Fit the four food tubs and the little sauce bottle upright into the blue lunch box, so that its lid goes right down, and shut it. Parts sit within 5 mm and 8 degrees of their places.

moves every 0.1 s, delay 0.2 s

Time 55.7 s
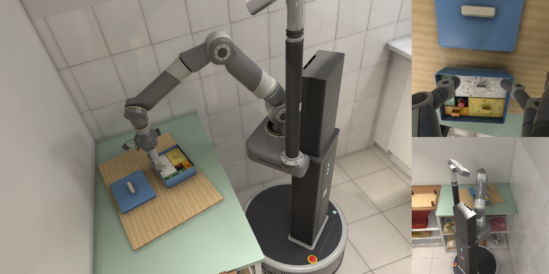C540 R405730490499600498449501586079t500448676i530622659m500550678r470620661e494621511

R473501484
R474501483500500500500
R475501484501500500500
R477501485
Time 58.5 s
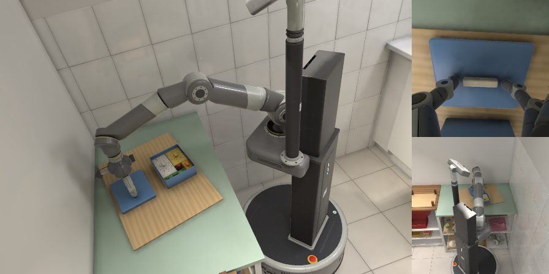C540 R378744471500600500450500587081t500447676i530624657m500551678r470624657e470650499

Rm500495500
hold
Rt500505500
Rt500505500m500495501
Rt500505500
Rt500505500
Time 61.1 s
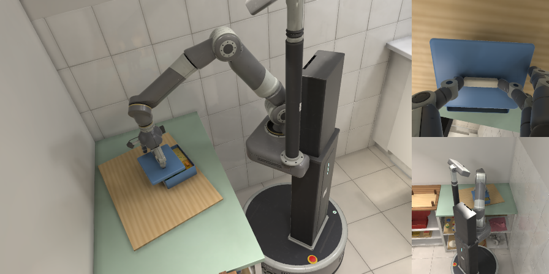C540 R415727492499600500450500587064t500456676i530597676m500543677r470598675e502616512

R509500505
hold
R500500500500500500500
hold
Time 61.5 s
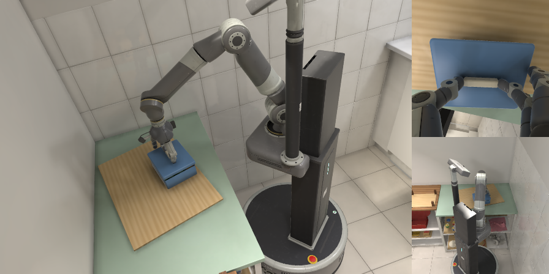C540 R424727497500600500450500587064t500456676i530597676m500543677r470595676e510612513

R500499500
hold
R500501499
R500504499500500499500
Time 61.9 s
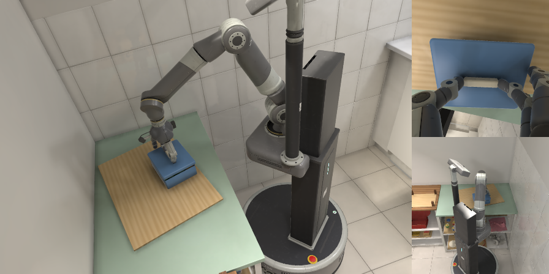C540 R424728497500600500450500587064t500456676i530597676m500543677r470595676e510612514

R500507499
R500508500
R500508500
R500508500
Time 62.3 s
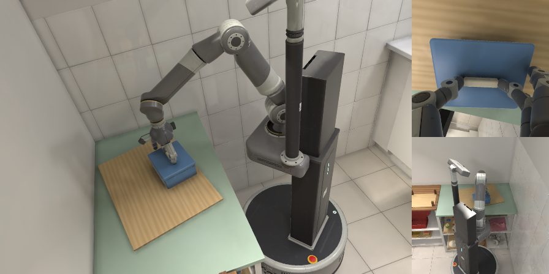C540 R423729497501600500450500587064t500456676i530597676m500543677r470595676e508613513

R501507500
R501504500
R500503500
R500504500
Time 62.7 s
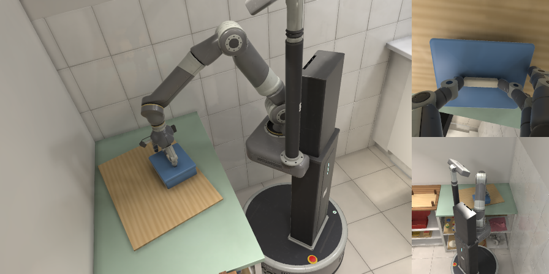C540 R423733497501600500450500587064t500456676i530597676m500543677r470595676e506613513

hold
R500505500
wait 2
R500504500t500511499m500484498
R500502500t500501500m500499500
R500500500t500498500m500501500
R500497500t500497500m500503500
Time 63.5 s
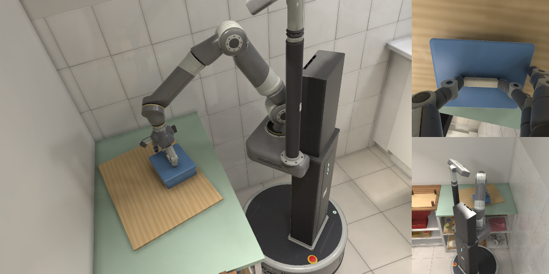C540 R423733497500600500450500587064t500456676i530597676m500544677r470595676e506614513

R501488500t500496500m500503500
R503478500t500491500i500508496m500507500r500508496
R509470500i500516491m500507500r500517491
R515465501i500521487m500505500r500517490
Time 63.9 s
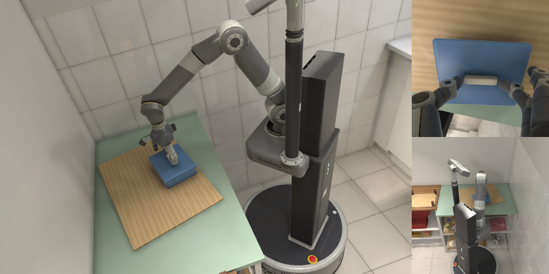C540 R424730497501600500450500587071t500453676i530597676m500547678r470595676e508613513

R526463502i500516488r500516489
R535464502i500511491r500514489
R543468501i500509492r500511491
R548474502i500508493r500507494
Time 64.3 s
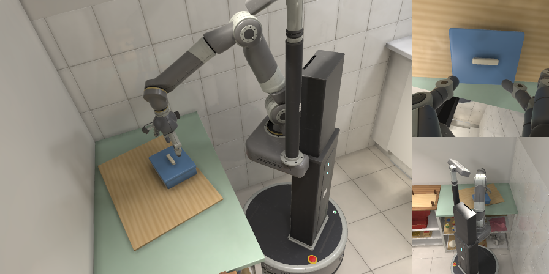C540 R433714498500600500450500587083t500446676i530616665m500553678r470614665e520608514

R545481502i500507494r500504497
R538487501i500503497
R526493501i500505496
R516497501
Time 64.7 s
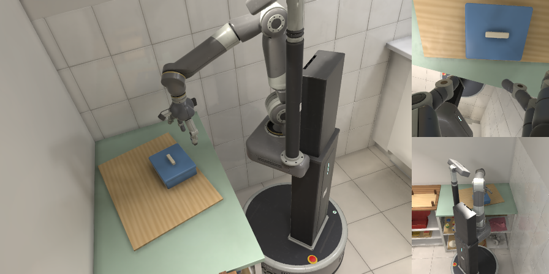C540 R452703500499600500450499587084t500446676i530621660m500553678r470624657e543603516

R507499500
R502500500
hold
hold
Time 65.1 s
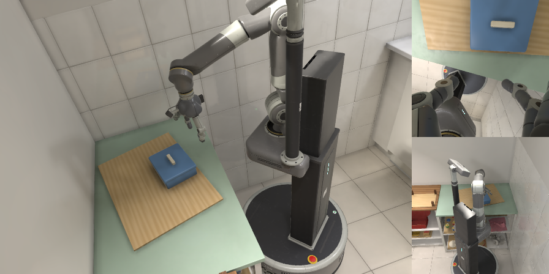C540 R458702500500600500450500587084t500446676i530625657m500553678r470625657e551603516

hold
hold
hold
hold
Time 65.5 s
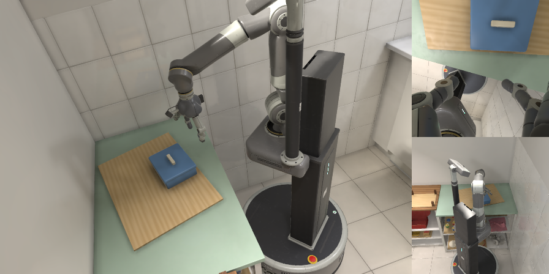C540 R458702500501600500450500587084t500446676i530625657m500553678r470625657e551603516

hold
hold
hold
hold
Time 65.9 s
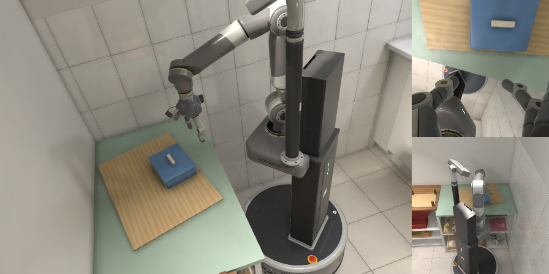C540 R458702500501600500450500587084t500446676i530625657m500553678r470625657e550603516

done
